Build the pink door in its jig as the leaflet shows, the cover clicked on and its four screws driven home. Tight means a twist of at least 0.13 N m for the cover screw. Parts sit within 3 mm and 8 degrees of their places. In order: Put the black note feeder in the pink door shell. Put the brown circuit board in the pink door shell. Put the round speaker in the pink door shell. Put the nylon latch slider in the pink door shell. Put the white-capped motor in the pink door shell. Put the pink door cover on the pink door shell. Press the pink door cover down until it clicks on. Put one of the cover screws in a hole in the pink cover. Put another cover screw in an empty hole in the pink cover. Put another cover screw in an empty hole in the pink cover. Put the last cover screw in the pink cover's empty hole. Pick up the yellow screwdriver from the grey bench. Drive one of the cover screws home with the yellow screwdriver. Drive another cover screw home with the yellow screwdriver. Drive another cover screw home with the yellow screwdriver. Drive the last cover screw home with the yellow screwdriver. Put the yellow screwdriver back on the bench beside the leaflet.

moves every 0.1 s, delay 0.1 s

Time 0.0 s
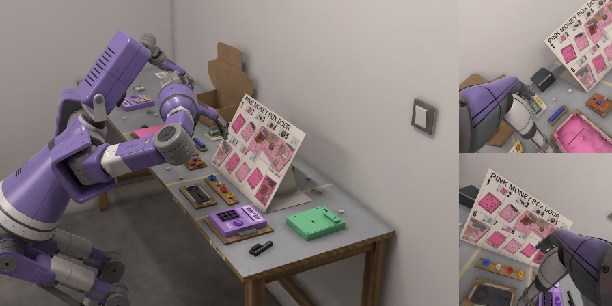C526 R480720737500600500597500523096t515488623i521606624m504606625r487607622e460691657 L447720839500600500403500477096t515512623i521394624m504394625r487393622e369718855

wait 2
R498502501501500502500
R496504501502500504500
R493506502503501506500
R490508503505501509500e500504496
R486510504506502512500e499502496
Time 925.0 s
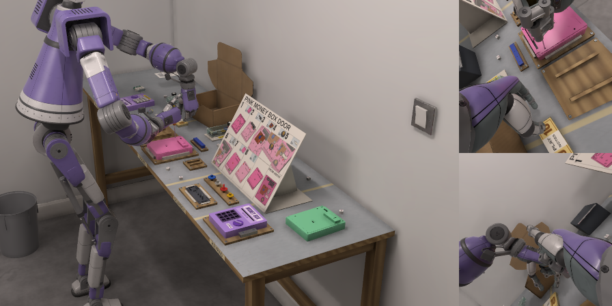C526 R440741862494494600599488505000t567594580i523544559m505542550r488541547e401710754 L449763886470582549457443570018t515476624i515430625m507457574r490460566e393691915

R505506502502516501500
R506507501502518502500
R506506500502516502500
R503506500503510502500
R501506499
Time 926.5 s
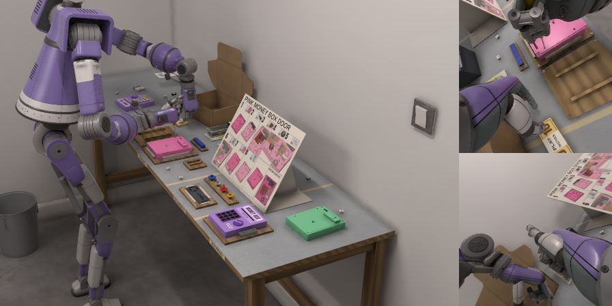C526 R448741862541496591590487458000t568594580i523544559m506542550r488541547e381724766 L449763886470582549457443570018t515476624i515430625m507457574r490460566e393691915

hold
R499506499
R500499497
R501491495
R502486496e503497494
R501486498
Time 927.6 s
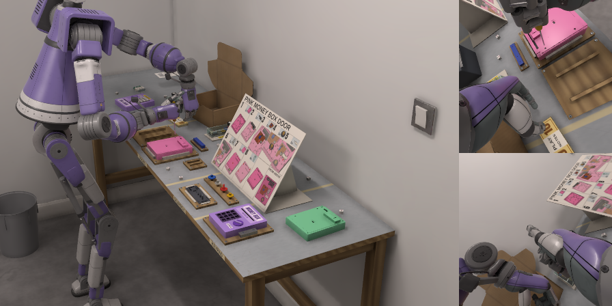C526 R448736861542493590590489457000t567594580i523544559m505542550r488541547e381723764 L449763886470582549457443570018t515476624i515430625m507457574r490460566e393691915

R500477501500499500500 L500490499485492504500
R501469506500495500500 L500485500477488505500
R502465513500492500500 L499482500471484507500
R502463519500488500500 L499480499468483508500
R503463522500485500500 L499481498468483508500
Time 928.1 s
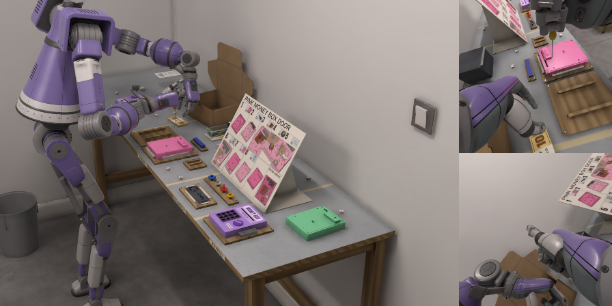C526 R448722864535493593593489464000t567594580i523544559m505542550r488541547e382721761 L448756884457590510446466577018t515476624i515430625m507457574r490460566e390693920

R503461523500484500500e532491498 L498481498467482508500
R502464522500485500500 L498482498467482508500
R502471518500487500500 L497483499467482508500
R501479513500491500500 L497484498467482508500
R501488506500495500500 L497484496467482508500
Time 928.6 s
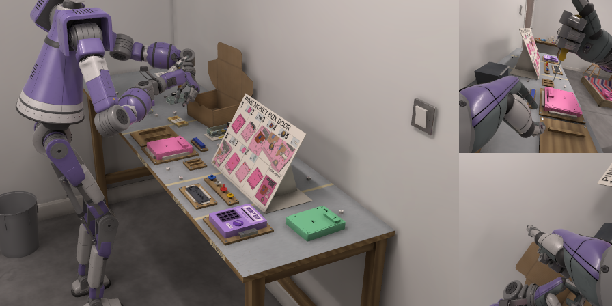C526 R449703876509492599599489491000t567594580i523544559m505542550r488541547e400716761 L447744880454564438422505562018t515476624i515430625m507457574r490460566e380702924

L496485495467483508500
R500500500 L496486494467483508500
L497486493466482508500e473527490
L498487491466482508500
L498488490466482508500
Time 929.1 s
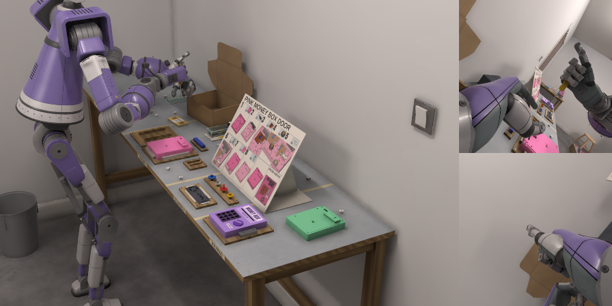C526 R449702877507492599599489492000t567594580i523544559m505542550r488541547e401715761 L447734876476510404406520526018t515476624i515430625m507457574r490460566e367715920

L498488488466482508500
L498488488467483508500
L498488487468484508500
L499489488471485507500
L499492490476487506500
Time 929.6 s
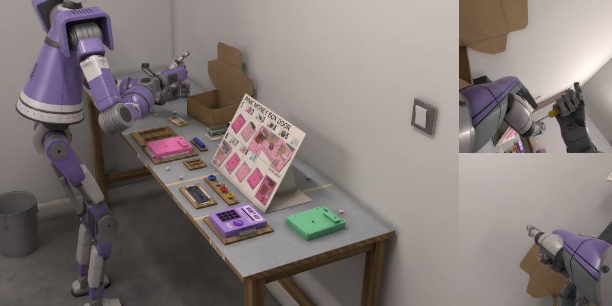C526 R449702877507492599599489492000t567594580i523544559m505542550r488541547e401715761 L447726871505457410401511489018t515476624i515430625m507457574r490460566e354726905

L500494494484491504500
L500497496491495502500
hold
L500500500
hold
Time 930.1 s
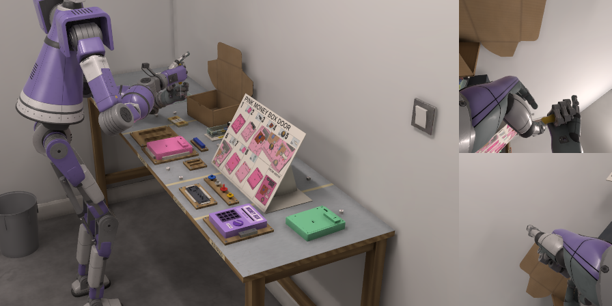C526 R449702877507492599599489492000t567594580i523544559m505542550r488541547e401715761 L448723870517440422403503476018t515476624i515430625m507457574r490460566e347730893

L500499499
L502494493
L503488488e499500498
L504487487e499500498
L503490488
L502492489
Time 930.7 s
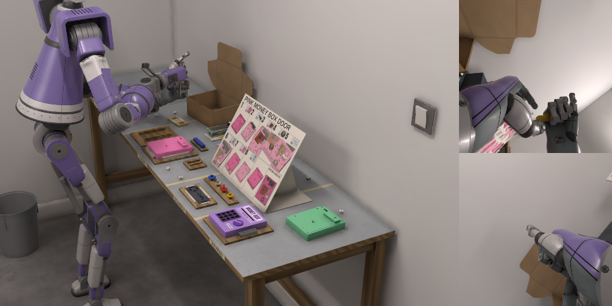C526 R449702877507492599599489492000t567594580i523544559m505542550r488541547e401715761 L449719865517440422403503476018t515476624i515430625m507457574r490460566e347730892

L502492491
L501495494
hold
hold
hold
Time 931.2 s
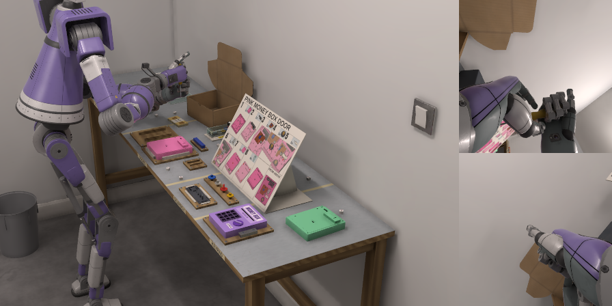C526 R449702877507492599599489492000t567594580i523544559m505542550r488541547e401715761 L450716862517440422403503476018t515476624i515430625m507457574r490460566e347731890

Lt500495500i500505500
hold
Li500505500
Lt500496500i500505500
Lt500496500i500505500
Li500505500
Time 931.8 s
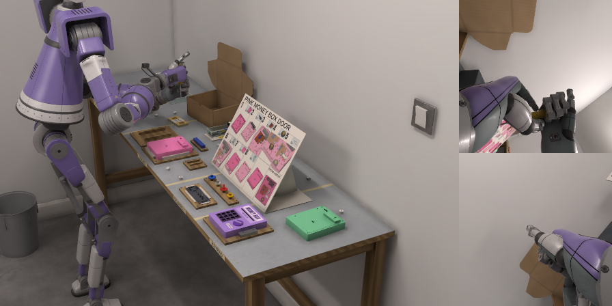C526 R449702877507492599599489492000t567594580i523544559m505542550r488541547e401715761 L450716862517440422403503476007t515469624i516438626m507457574r490460566e347731890

Lt500496500i500506500
Lt500496500i501506500
Lt500496500
Lt500496499i501507498
L500500500t502485495i503517493m500500497r500500498
Lt503475489i505526487r500500497
Lt503473488i505527486m500500497r500500497
